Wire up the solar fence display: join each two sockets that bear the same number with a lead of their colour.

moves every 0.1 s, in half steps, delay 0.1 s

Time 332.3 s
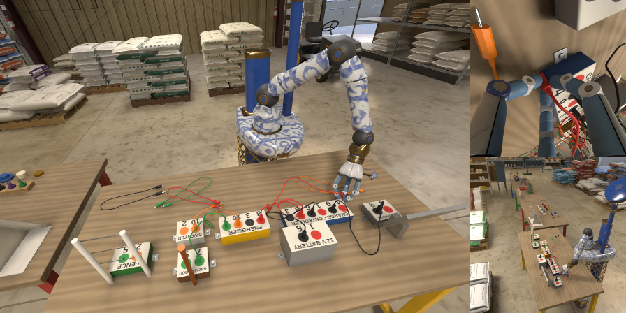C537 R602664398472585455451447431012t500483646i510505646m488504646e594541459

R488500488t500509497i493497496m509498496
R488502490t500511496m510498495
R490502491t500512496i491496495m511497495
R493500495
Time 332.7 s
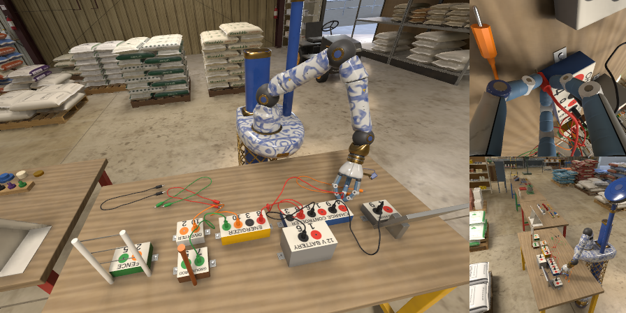C537 R602664398472585455451447431012t500483647i510505646m488504646e594541459

R495498497
R496498501
R499496504m511495494
R503494506i491494494m511494493
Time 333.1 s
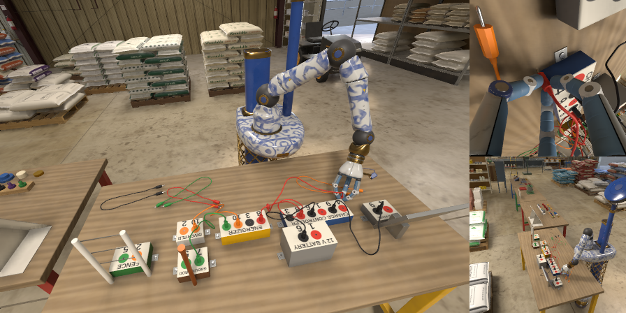C537 R602664399471584455451446431011t500485647i510506646m488506647e594541460

R508486509
R511480514
R511470516
R509466515
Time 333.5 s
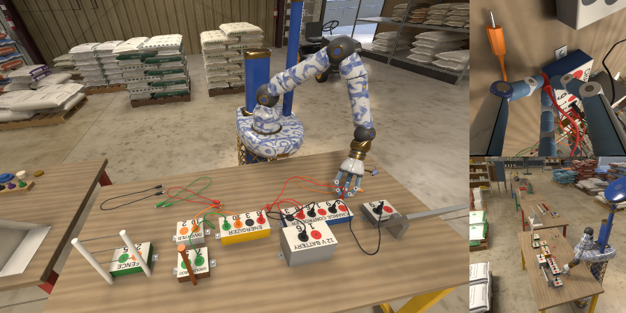C537 R604660401471584454451446432010t500485647i510506645m489505646e594539461

R506478509
hold
R500498500
hold
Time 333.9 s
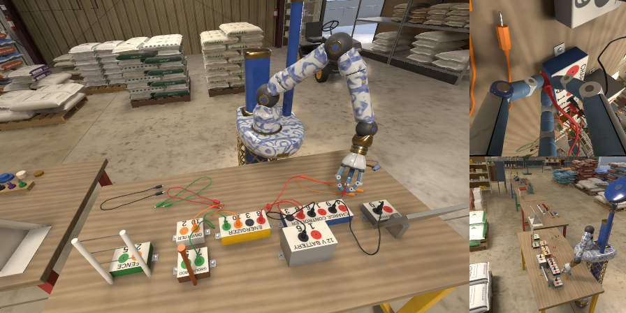C537 R605656403471584454451446432010t500485647i510506645m489505646e592536463

hold
R498490498
R495478495500502500500t500510495i488493494m512493493
R487456484502508498500t500511494i488493493e465472488
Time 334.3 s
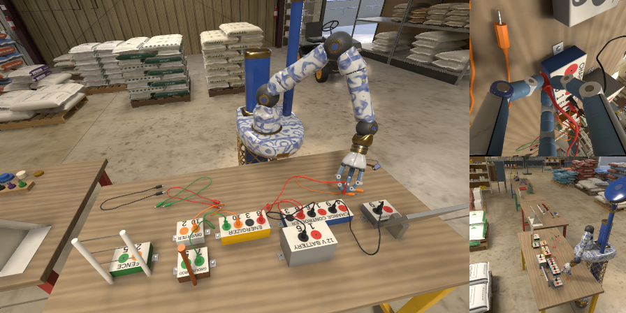C537 R604655403471584454451446432010t500485647i510506645m489505646e591535464

R477436473503512495500e446460483
R464418457505518493500t500511495m513492492
R454412445507526491500
R444422434507530491500
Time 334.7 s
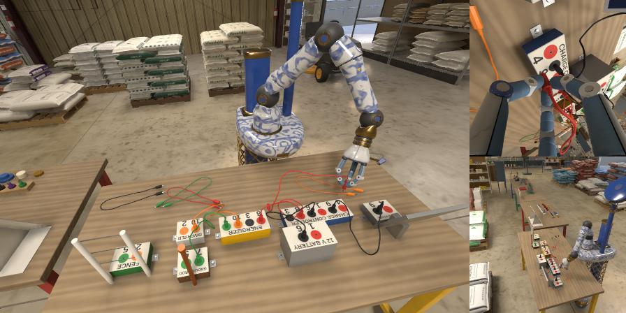C537 R599640396470586460442450436010t500485647i510506645m489505646e581527461

R437438426507534491500
R429462417507538491500
R424480409509540490500
R419492404509542492500
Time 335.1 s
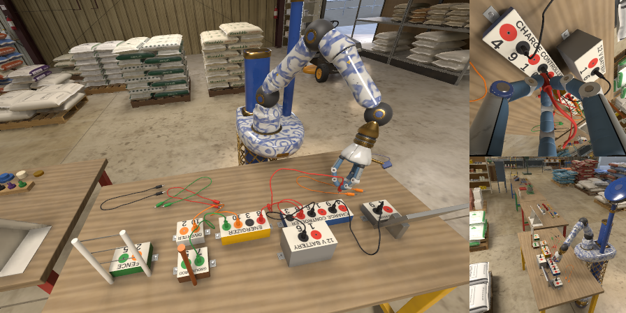C537 R585629379467591473423458452010t500485647i510506645m488505646e570524453

R417492405507540493500
R419486404505536495500
R422478410504532497500
R432480422502524500500
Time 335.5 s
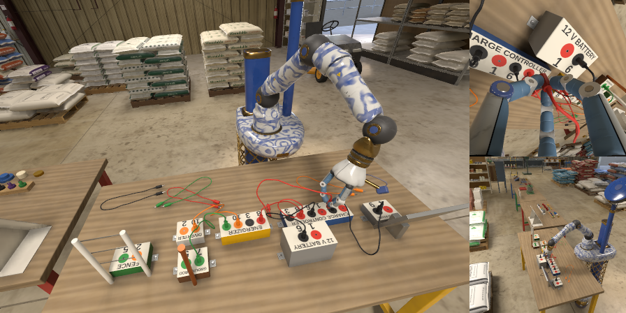C537 R567626359466593488411464473010t500485647i510506645m488505646e564533438

R447488438502516500500
R467510461500510500500
R482530479498506500500
R495540493
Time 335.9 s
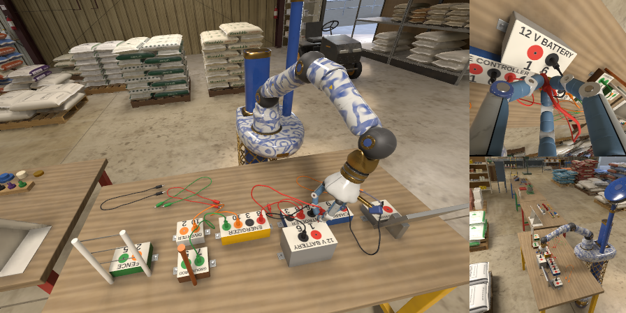C537 R557626348465594494408465483010t500485647i510506645m489505646e559543427

R498540498
R500532500
R500520500
R500510502
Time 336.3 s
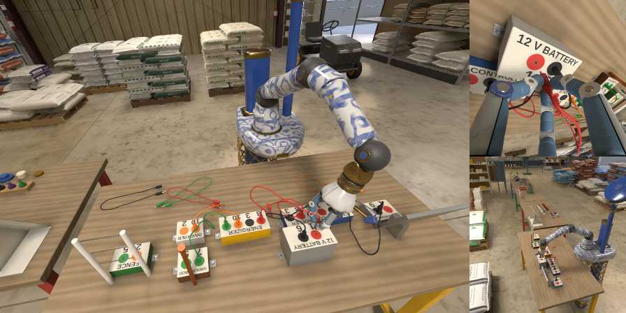C537 R557634347465593493408464484010t500485647i510506645m489505646e560546425

hold
hold
hold
R502506498t500512494i487493492m514492492
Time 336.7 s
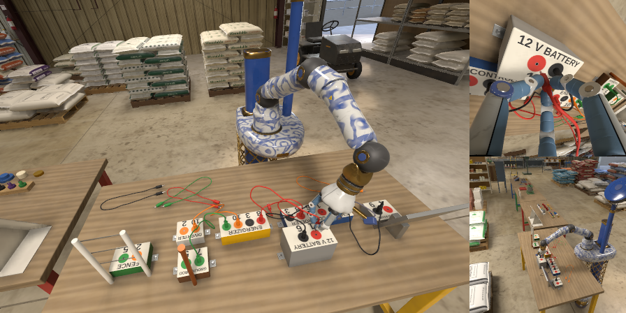C537 R557635347465593493408464484010t500485647i510506645m489505646e560546425

R504512497500500498500t500513494i486493492m515492491
R504514497t500513493i486492491
R502512500500500498500
R502512500
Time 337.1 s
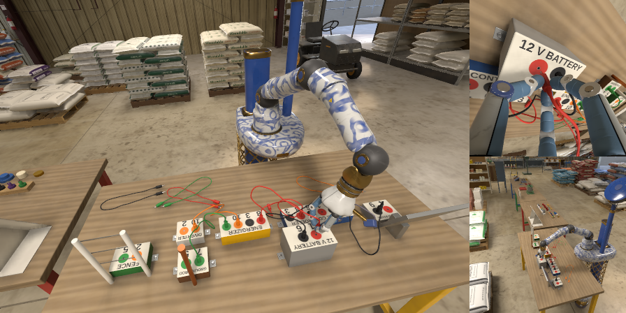C537 R558637347466594493408465484009t500486646i509507645m489505646e560548424

R502510500
R500510500
R500510500
hold
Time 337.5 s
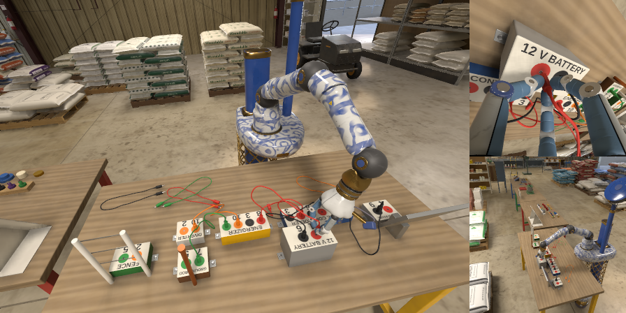C537 R558640347466594493408466484009t500486646i509507645m489505646e560549424

hold
hold
R498508500t500514493i484491490m517490489
R498512500i484490490m518489489
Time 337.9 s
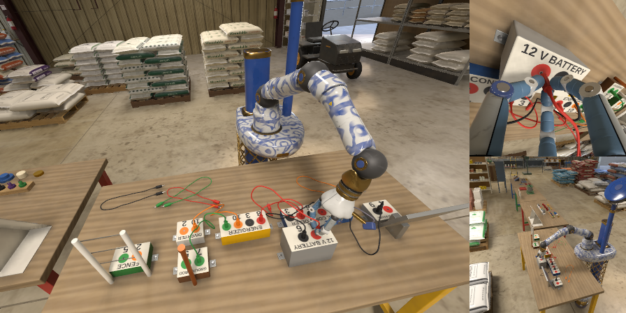C537 R558640347466594493407466484009t500486646i509507645m489506646e561549424

R500512500m518489488
hold
hold
Rm517490489
